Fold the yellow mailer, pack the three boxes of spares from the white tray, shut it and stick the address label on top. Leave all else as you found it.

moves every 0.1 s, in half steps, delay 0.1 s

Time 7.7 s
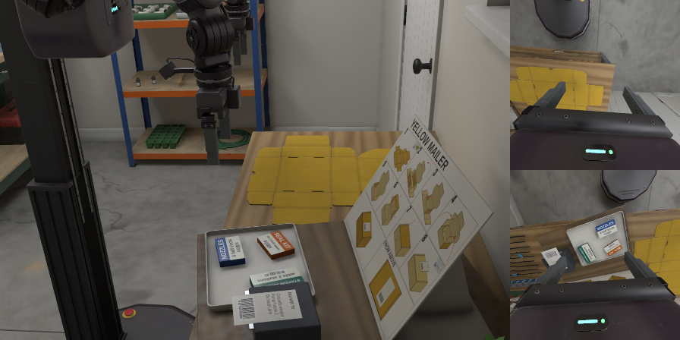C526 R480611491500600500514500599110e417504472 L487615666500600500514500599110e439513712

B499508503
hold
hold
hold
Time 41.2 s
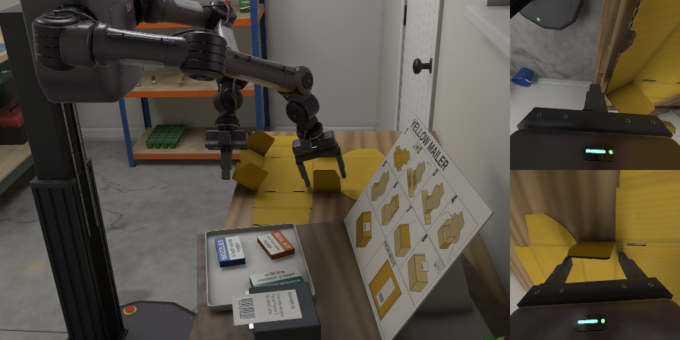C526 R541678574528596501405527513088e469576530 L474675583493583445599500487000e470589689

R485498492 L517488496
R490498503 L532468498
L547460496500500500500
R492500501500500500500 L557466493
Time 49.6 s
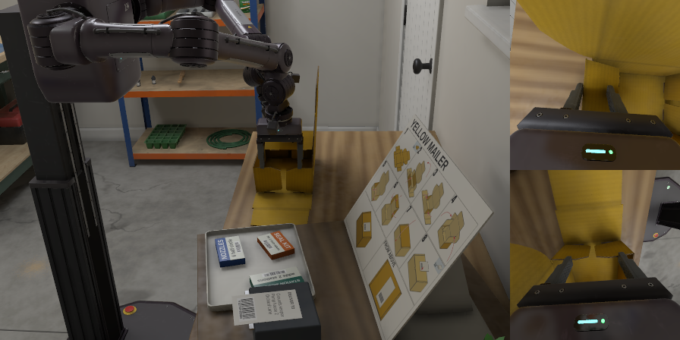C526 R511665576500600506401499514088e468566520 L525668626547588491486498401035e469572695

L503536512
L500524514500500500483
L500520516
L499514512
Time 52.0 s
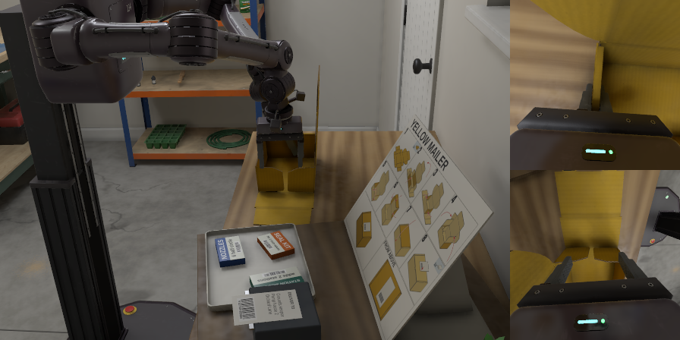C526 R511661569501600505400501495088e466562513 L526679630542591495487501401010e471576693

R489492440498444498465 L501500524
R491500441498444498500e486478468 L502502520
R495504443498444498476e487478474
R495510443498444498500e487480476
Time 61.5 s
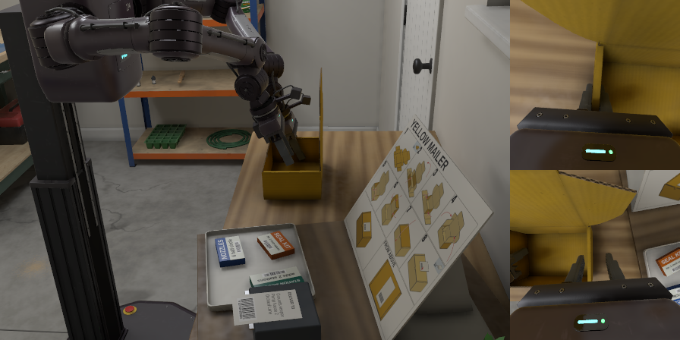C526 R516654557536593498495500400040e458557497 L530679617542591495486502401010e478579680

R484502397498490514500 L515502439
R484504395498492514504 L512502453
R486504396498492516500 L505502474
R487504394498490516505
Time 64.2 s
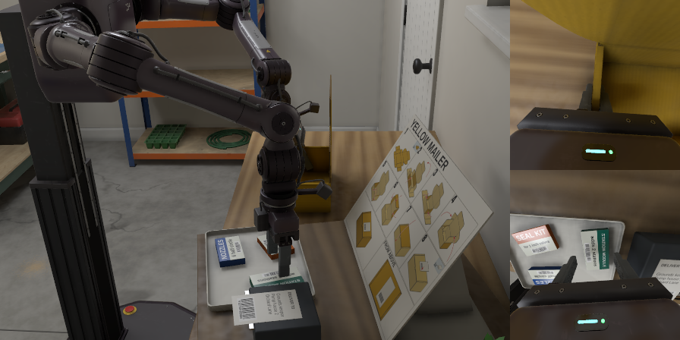C526 R503671473495600499523500403070e441567478 L533679604542591495486501401010e481580670

R498542502
R498526502
R498512504
R498504504
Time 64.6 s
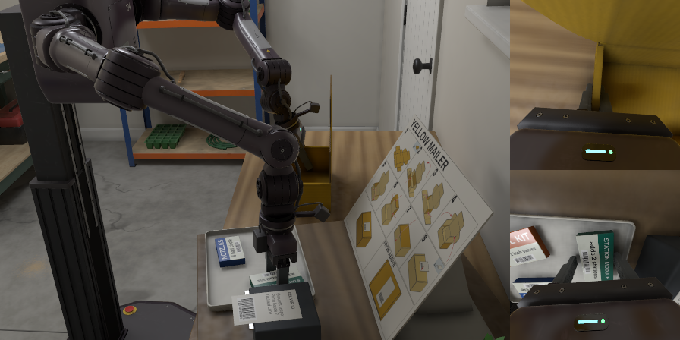C526 R503680473495600499522500403070e442571479 L533679604542591495486501401010e481580670

hold
hold
R498500502500500500496
hold
hold
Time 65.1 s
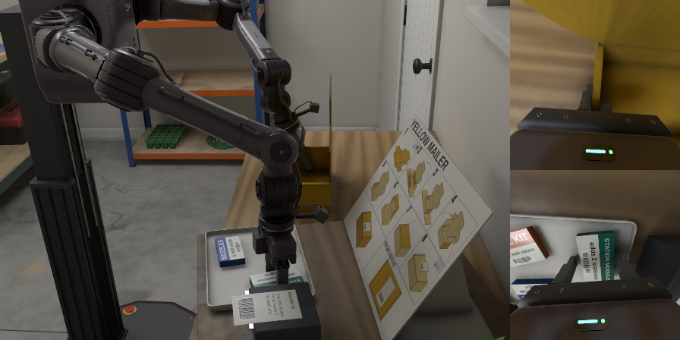C526 R503680473495600499522500403070e442571479 L533679604542591495486501401010e481580670

R498500502500500500496
hold
R498500502500500500496
hold
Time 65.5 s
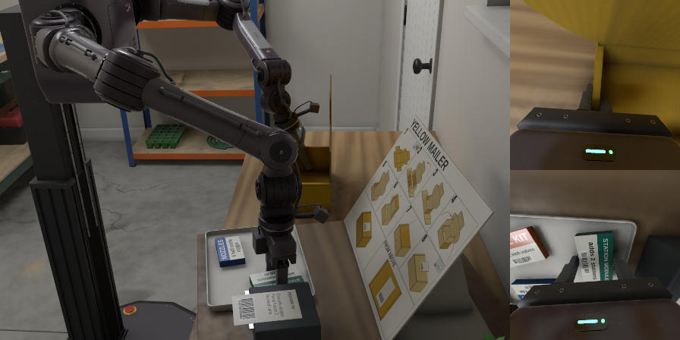C526 R503680473495600499522500403060e442571479 L533679604542591495486501401010e481580670

R498500502500500502496
hold
R498500502500500500496
hold
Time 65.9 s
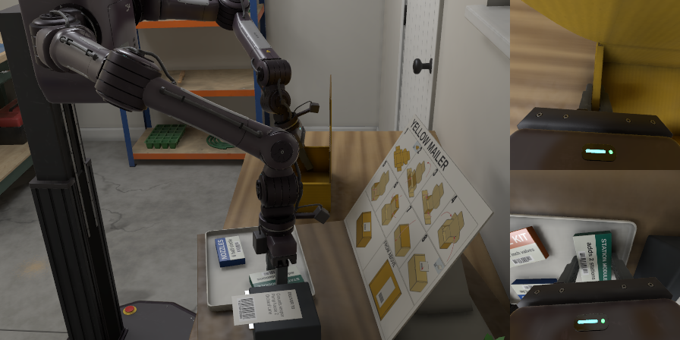C526 R503680473495600499522500403057e442571479 L533679604542591495486501401010e481580670

hold
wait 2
R500454504500520500500 L500502502501498494516
R499408510500540498500
R503392527500546498500
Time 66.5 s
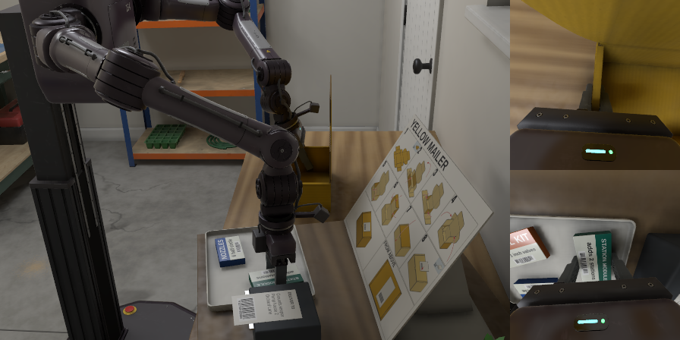C526 R503673473496600499512500401057e439567476 L533679604542591495486501401010e481580670

R506402547500548500500 L500496502
R513430574500548500500e511476507 L498470502500500496500
R517458595498548500500e529478524 L500436502
R519480607498548500500e539484531 L499406506
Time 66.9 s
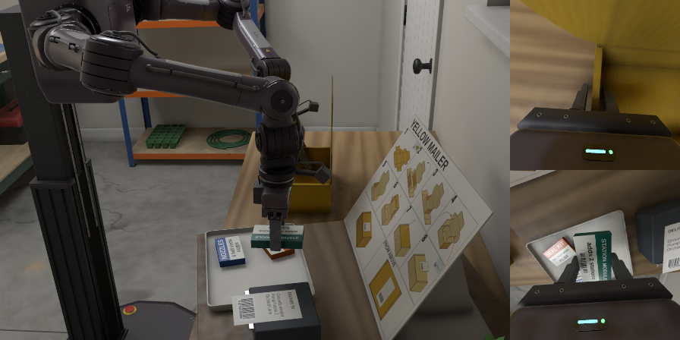C526 R506656485497600501476500403057e439561477 L533675604543590496486502401026e481576672

R519492611500548498500e546490540 L493396509498500500495
R519498611500548498500e545494542 L496400520487504507500
R519498609500548498500e547502546 L498416532478508514489
R519498611502548500500e548504550 L501426542474508517500
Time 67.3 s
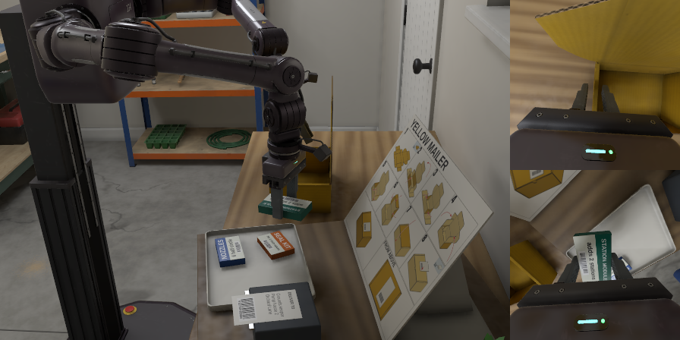C526 R511655509498600501443500418057e448560484 L533654607541591489484495401026e477568683

R519498611502548500500e548502554 L505426545472508519484
R519500609500548500500e549506562 L506430547472510519500
R519500607500548500500e548502570 L508432549472510517497
R519498607502548498500e544506572 L508432549474510517500
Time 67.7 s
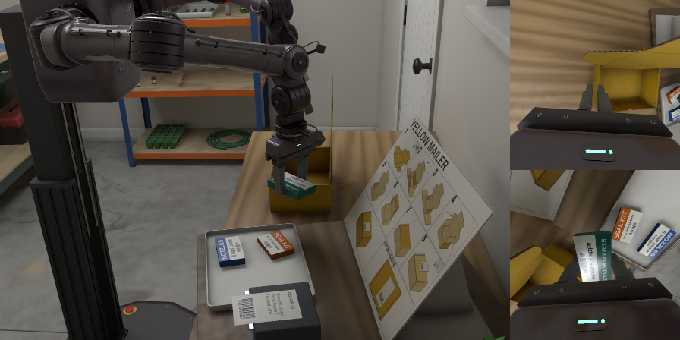C526 R516655533498600503417500444057e458560497 L534639617526591468480473406003e468564697

R520496605502548498500e540512573 L506434547474508517495
R518498605502548500500e537516579 L504444537478506515500
R519500607502548500500e534508587 L503458527483506510500
R520498605502548500500e529510592 L500478514491504505500
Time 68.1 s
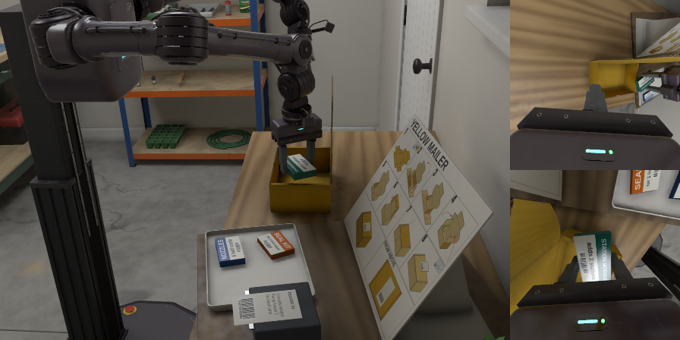C526 R521655557499600504403500477057e466562513 L536626626514586450479454414000e463562702

R518498599502546500500e523518591
R511510576502538500500e515524576
R506518547500528498500
R502514518500516498500
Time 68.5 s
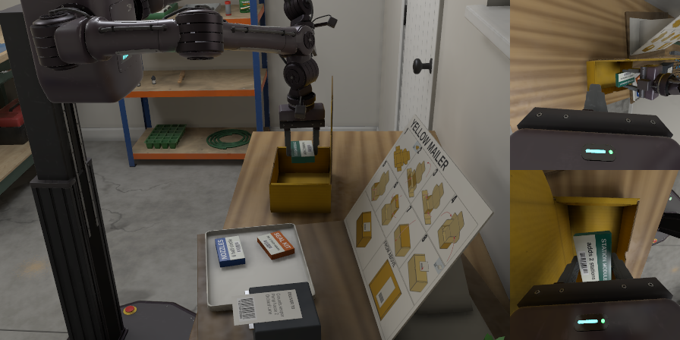C526 R525656576500600505400500508057e470565528 L537624628512585448479451415000e463561702

hold
hold
hold
L496498500
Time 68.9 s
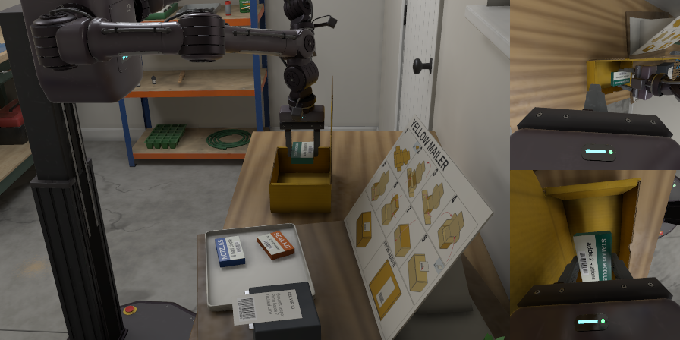C526 R526658578501600505401500513057e470566529 L537624627512585448479451415000e463561702

hold
hold
R495498493
L496498498
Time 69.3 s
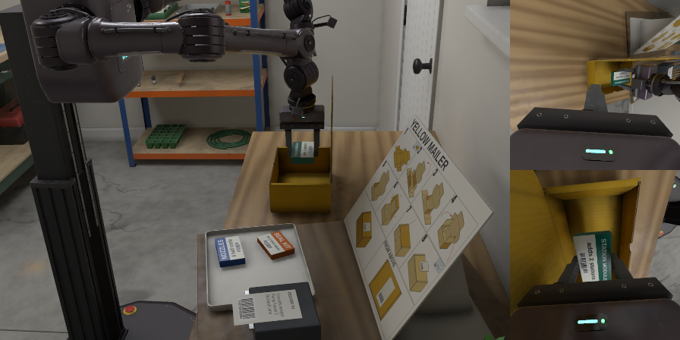C526 R526658578501600505401500513057e470566529 L537624628512585448479451415000e463561702

hold
L496498500
L496498500
R496516498
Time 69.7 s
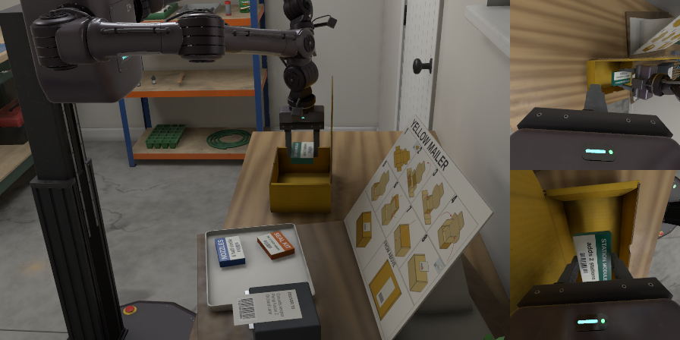C526 R526658577501600505401500513057e470566528 L537624628512585448479451415000e463561702

R497554496
R497582494
R497592496
R497578496
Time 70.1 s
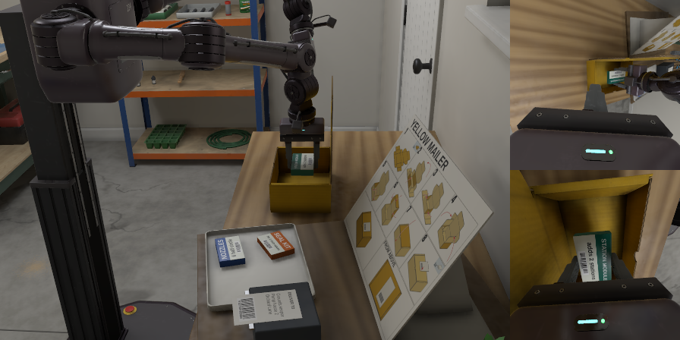C526 R526671577501600505401500513057e470575532 L537624628512585448479451415000e463561702

R496554498
R496530498
R496514498
R496506498500500500518
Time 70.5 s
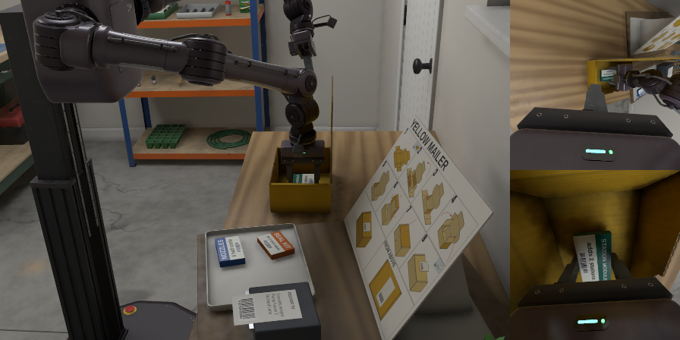C526 R526682577501600505401500513057e469581535 L537624628512585448479451415000e463561702

hold
hold
hold
hold
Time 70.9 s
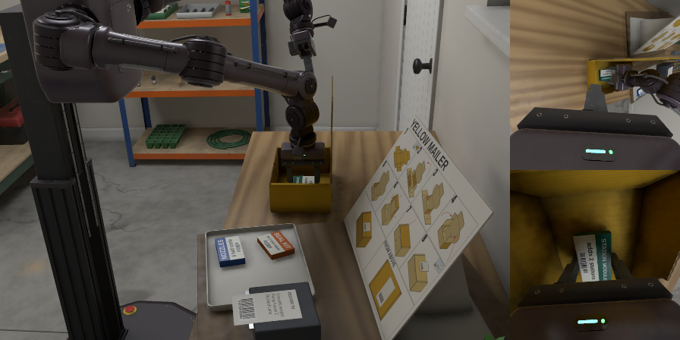C526 R526683577501600505401500513071e469581535 L537624628512585448479451415000e463561702

hold
R494478497500498500500
R496434498502494500500
R495402495502492500500
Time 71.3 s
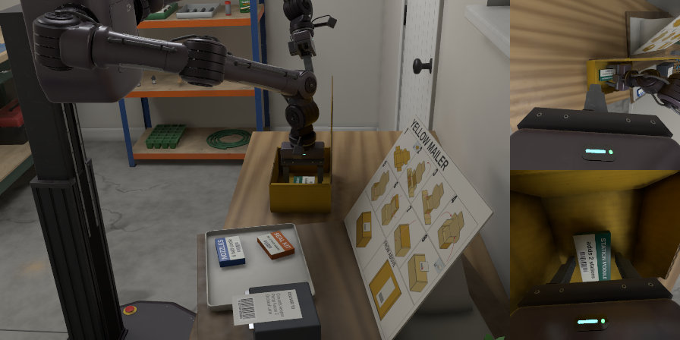C526 R526679577501600505401500511075e469577532 L537624628512585448479451415000e463561702

R488392486500492500500e500432466
R476408469500492500497
R459436441502492500500
R445466421502492502500
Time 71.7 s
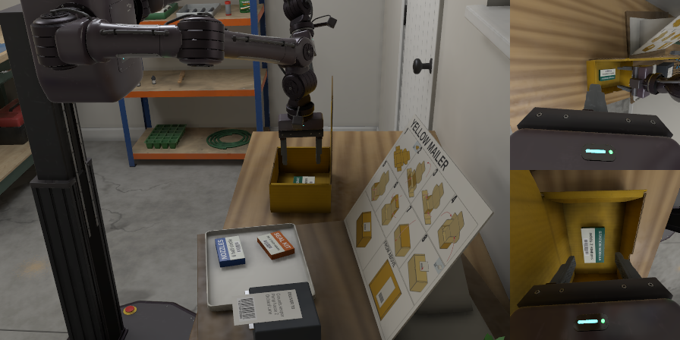C526 R523658572501600506400501505075e468564518 L536624628512585448479451415000e463561702

R438486410502492502500
R436496410502492500500
R436500410502492500500
R436502410500492502500e449492421
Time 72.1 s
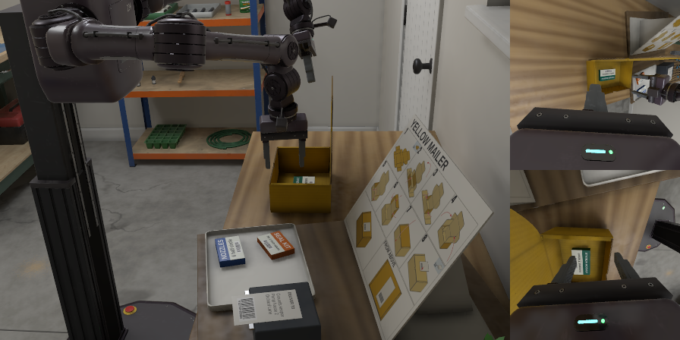C526 R509655553501600507400501499072e458563496 L537624627512585448479451415000e463561702

R438502410500492502500e443490425
R438500412502492500500e438494432
R438500410502492500497
R439500408500492500500
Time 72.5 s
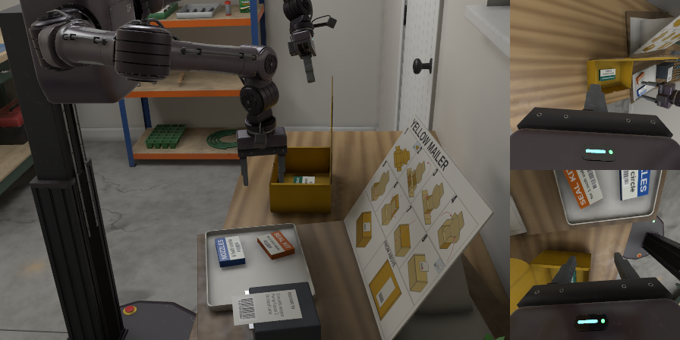C526 R496656534500600508400500493072e442561479 L537624628512585448479451415000e463561702

R439504408500492500500
R444512411500492502500
R454528412500492502500
R467540422502494500500
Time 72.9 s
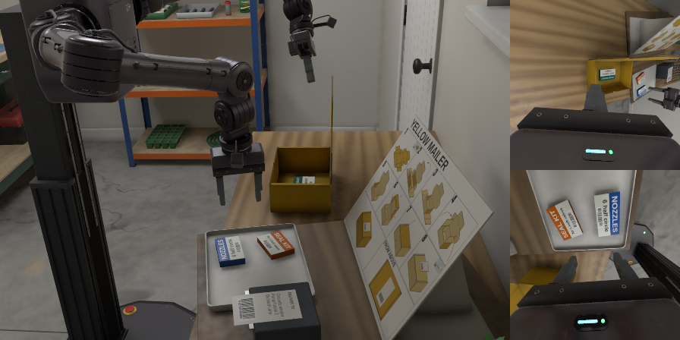C526 R483658514499600508401500487069e425563468 L536624627512585448479451415000e463561702

R481544439502496500500
R493534461500496500500
R496516483
hold
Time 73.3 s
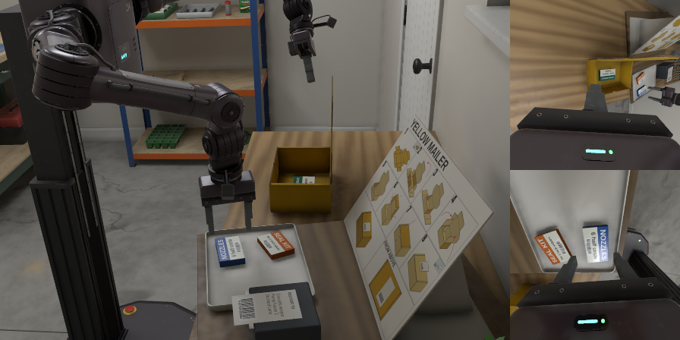C526 R480666502498600509401500483069e420565466 L537624627512585449479452415000e463561702

hold
hold
hold
hold
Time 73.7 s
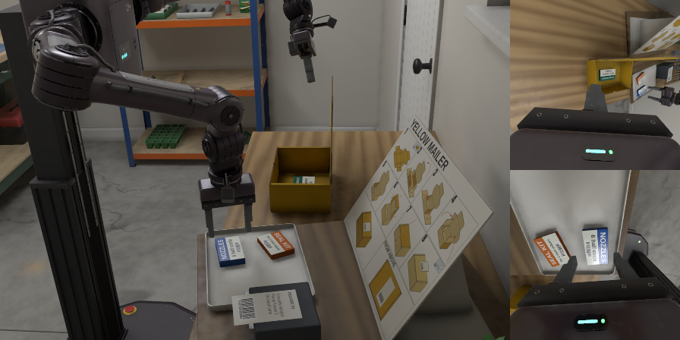C526 R480666502499600509401500483069e420565466 L536624628512585448479452415000e463561702

R500498504
hold
hold
hold
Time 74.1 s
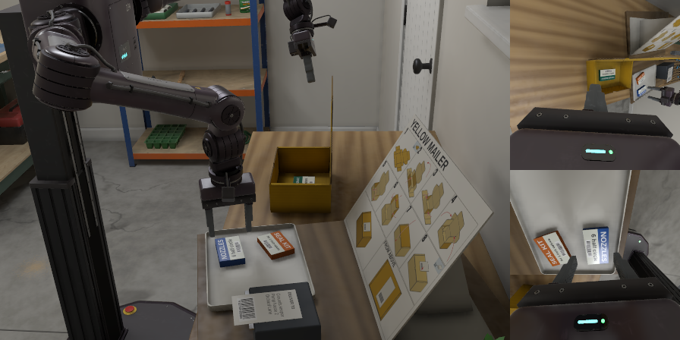C526 R480666502499600509401500483069e420565467 L537624627512585448479452415000e463561702

R496530502e515506506
R496560503500502500500e527512511
R496560502
R498542502
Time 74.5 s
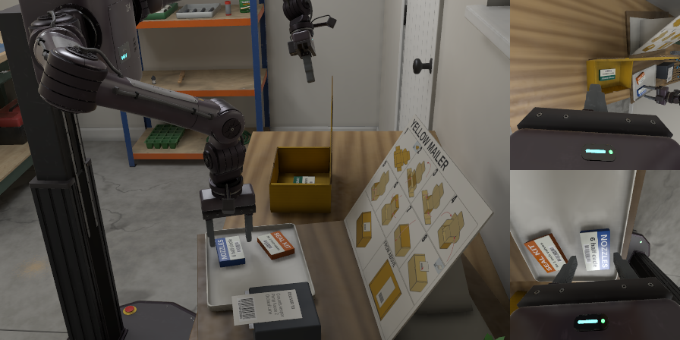C526 R480676503498600509401500484069e424568468 L537624627512585448479452415000e463561702

R498526500
R496514502
hold
hold
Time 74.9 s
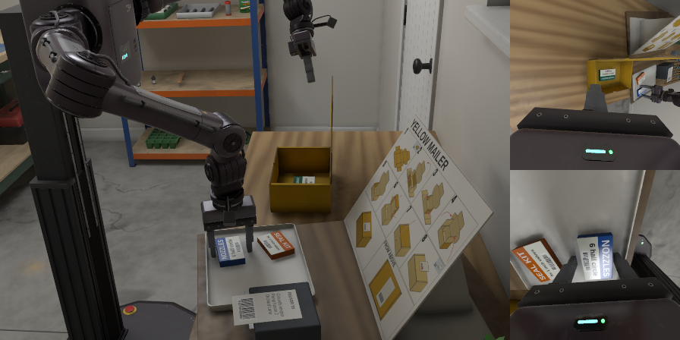C526 R479680503498600509401500484069e425569468 L536624627512585448479452415000e463561702

R498498500500500500496
hold
hold
hold
R498498500500500500496
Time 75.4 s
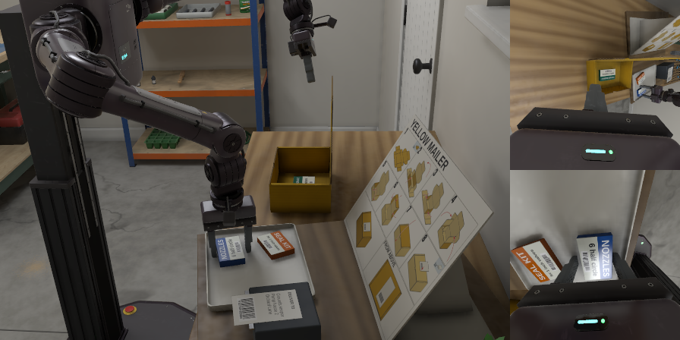C526 R479680503498600509401500484065e425569468 L537624627512585448479452415000e463561702

hold
R498498500500500500496
hold
R498500502500500498496
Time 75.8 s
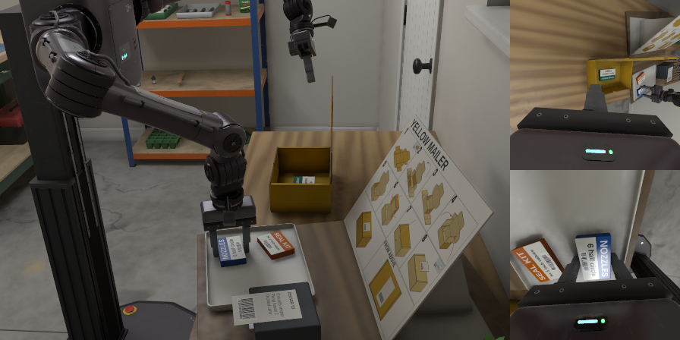C526 R479680503498600509401500484057e425569468 L536624627512585448479452415000e463561702

hold
R498500500500500500496
hold
hold
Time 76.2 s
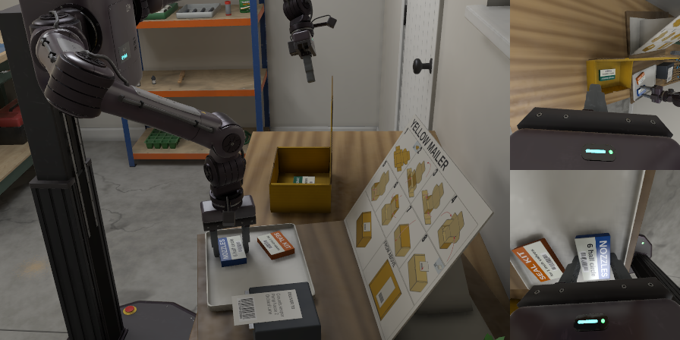C526 R479680503499600509401500484054e425569468 L536624628512585448479452415000e463561702

hold
R500456502500504500500
R502412504500508500500
R508398517500508500500
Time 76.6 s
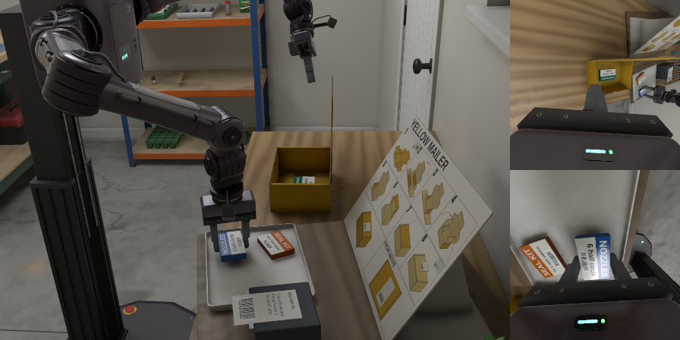C526 R480671503499600509401500487054e422566467 L537624627512585448479452415000e463561702

R514408534500506500500
R530430556500506500500e544476521
R544456574500508502500e569478532
R552478585500508502500e583486544
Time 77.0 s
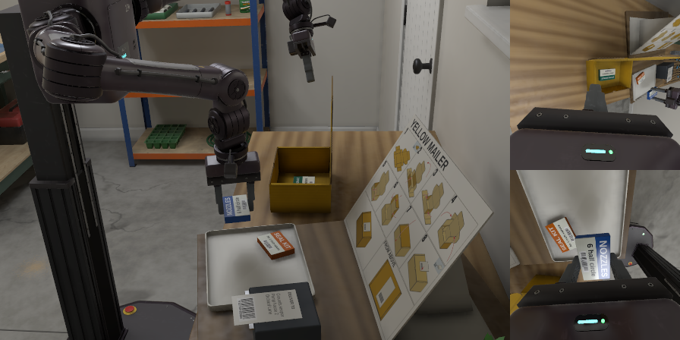C526 R486655514499600509400500492054e428561470 L536624627512585448479452415000e463562702

R552492587500508500500e582496552
R550498589500508498500e578500556
R548498586500508498500e573504559
R550496587500508498500e571504565
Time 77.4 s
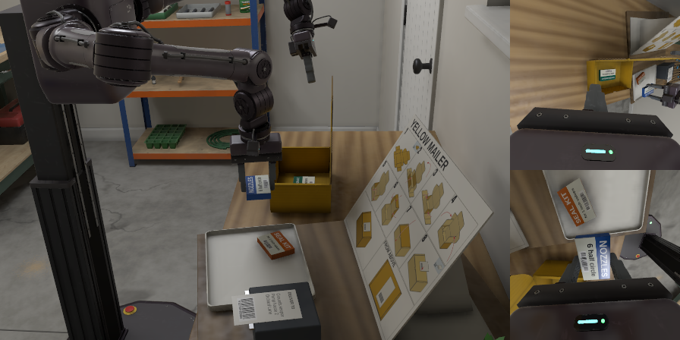C526 R499654533500600509400500498054e445561482 L537624628512585448479451415000e463561702

R550500587500508498500e568506575
R552500589500506500500
R552496587500506500500
R550496587500508498500
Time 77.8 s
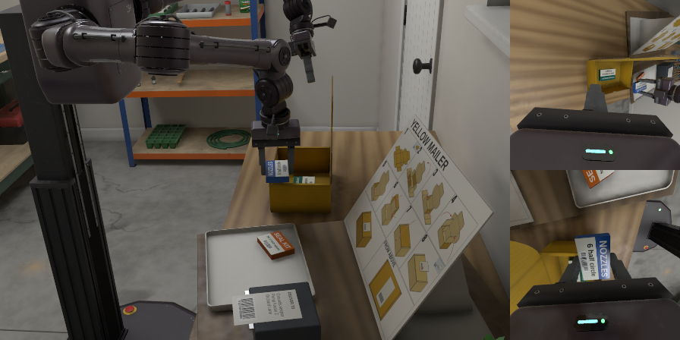C526 R511654553500600509400500504054e459562498 L537624628512585448479451415000e463562702

R548500584502508498500
R548498584502508498500
R547500580500508500500
R535510563500506500500
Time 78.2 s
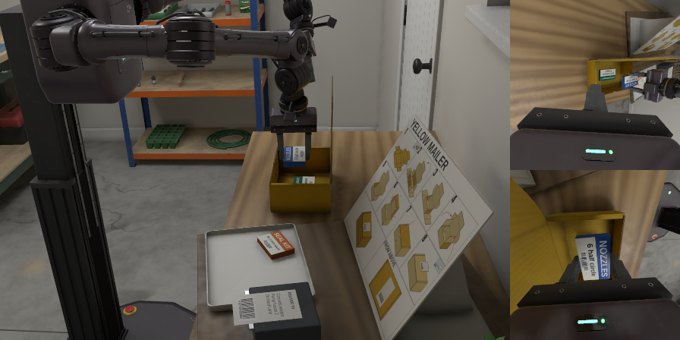C526 R522655572500600509401500510054e468565518 L537624628512585448479452415000e463562702

R522518539500504498500
R509514513
hold
R497498496
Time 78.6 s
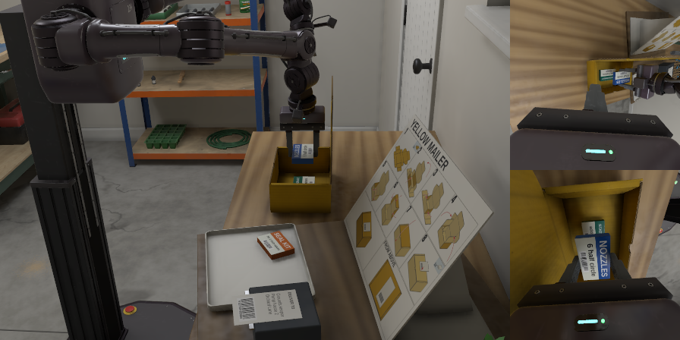C526 R526658577501600509401500512054e469567525 L537624628512585448479451415000e463562702

hold
R496502500
R496530500
R498558498e501528522
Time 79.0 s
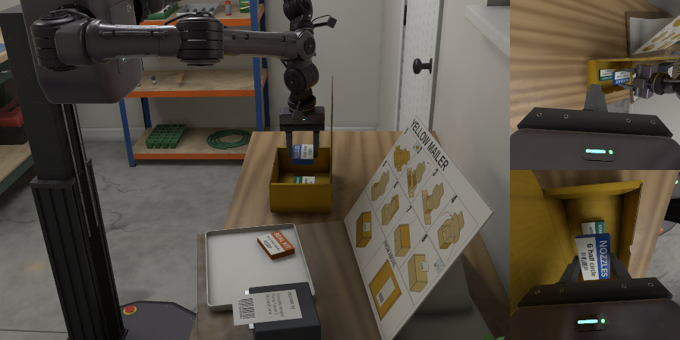C526 R526660577501600509401500512054e469568526 L537624628512585448479451415000e463562702

R498570496
R498566496
R496554498
R496536498
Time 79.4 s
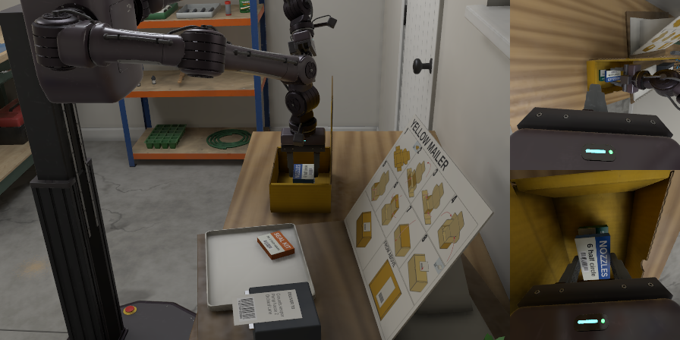C526 R526675577501600509401500512054e469576530 L537624628512585448479451415000e463561702

R494520497
R496510498500502500518
hold
hold
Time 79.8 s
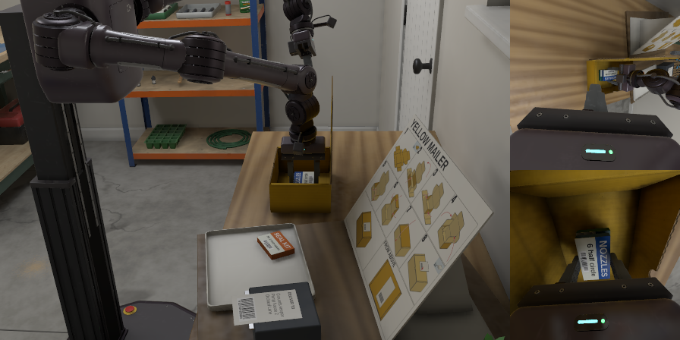C526 R526678577501600509401500513054e469578531 L537624628512585448479451415000e463561702

hold
hold
hold
R496490498500498500500
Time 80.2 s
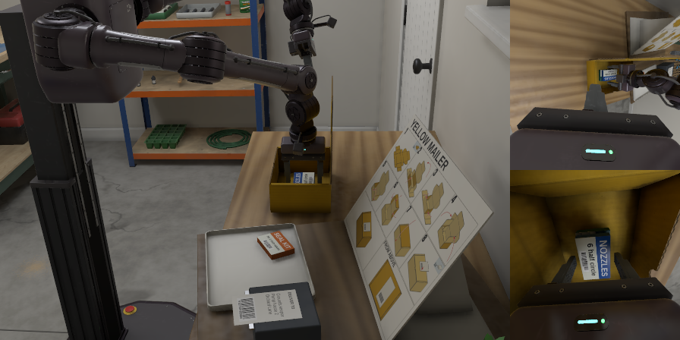C526 R526678577501600509401500513072e469578531 L537624628512585448479451415000e463561702

R496456498500492500500
R495418495500488500500
R490404481498486500500
R484412462498484500500
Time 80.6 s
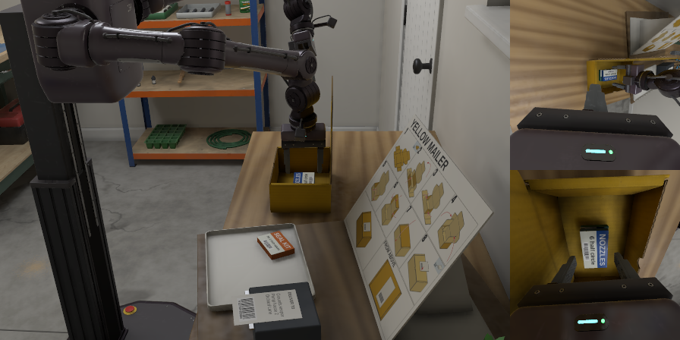C526 R526664575501600509400500505072e469569526 L537624628512585448479451415000e463561702

R476442435498484500500e489456440
R470470414500484500500e480468429
R467490403500484500500
R467498401498484502497
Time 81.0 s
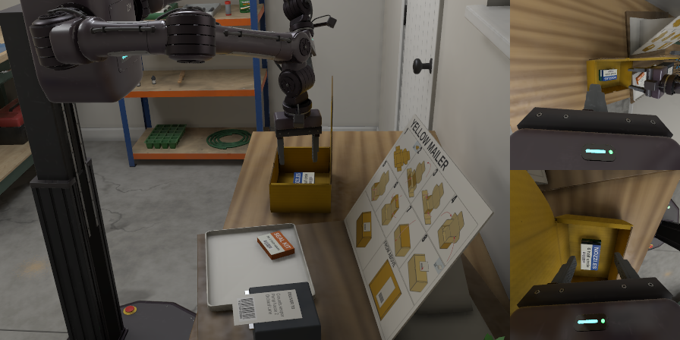C526 R520655558500600508400501492072e465561509 L537624628512585448479451415000e463561702

R467500403498486502500
R467500405498486500500
R467502403498484500500
R467502403500484500500
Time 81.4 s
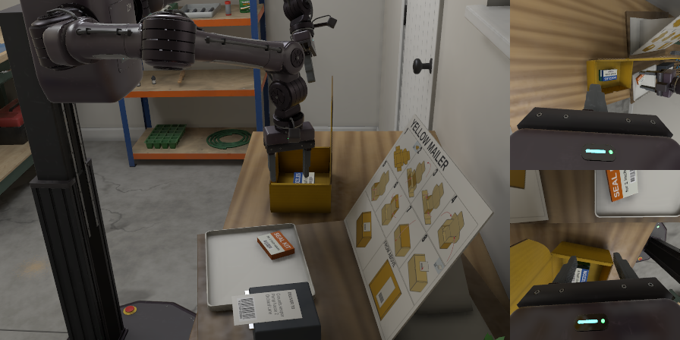C526 R513656537499600506402500481069e456560493 L537624628512585448479451415000e463561702

R467502403500484500500e460488451
R469508404498484500500
R475522408498486500500
R480538415498486500500
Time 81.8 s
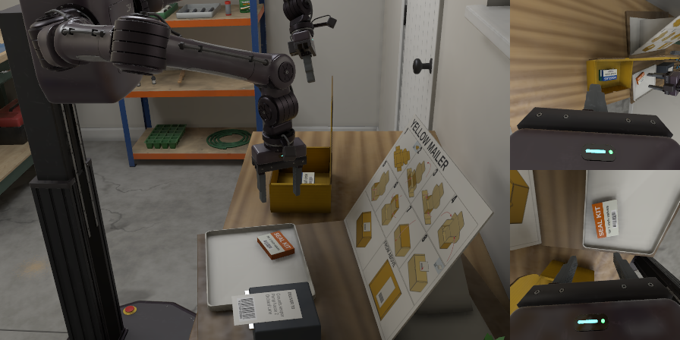C526 R507658517499600506405501469069e446559483 L536624628512585448479451415000e463561702

R486542432498488500500
R491536455498492500500
R495522477500494500500
R497504494500498500500
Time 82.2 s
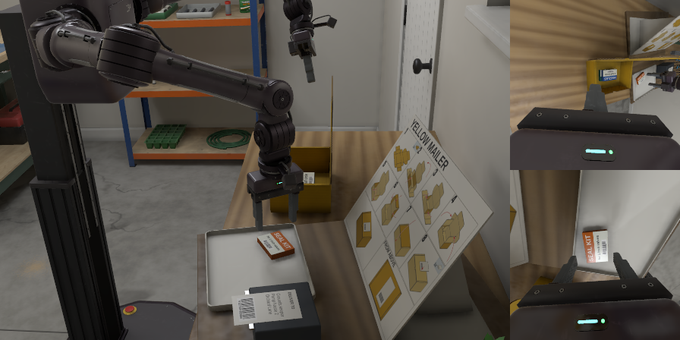C526 R505666506498600505407500462069e443562480 L537624627512585448479452415000e463561702

hold
hold
R494530501
R492562499500502500500
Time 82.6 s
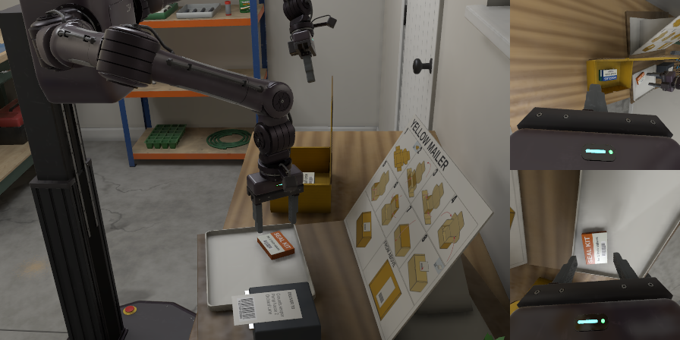C526 R504668506498600505407500463069e444563480 L536624628512585448479451415000e463561702

R492562499
R496542500
R498524500
R496512500e513504510
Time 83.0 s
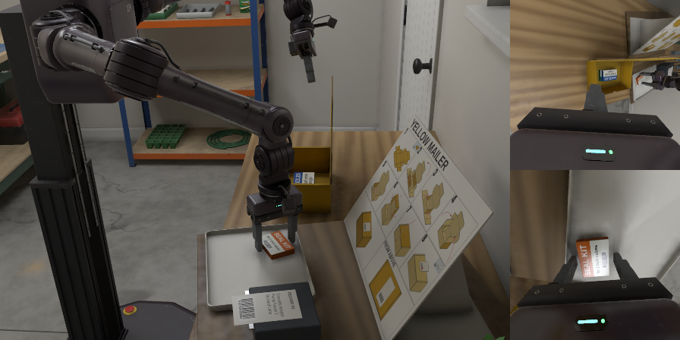C526 R504679506498600505407500463069e446568482 L537624627512585448479452415000e463561702

R498504500
R498500502
hold
R498498500500500500496
hold
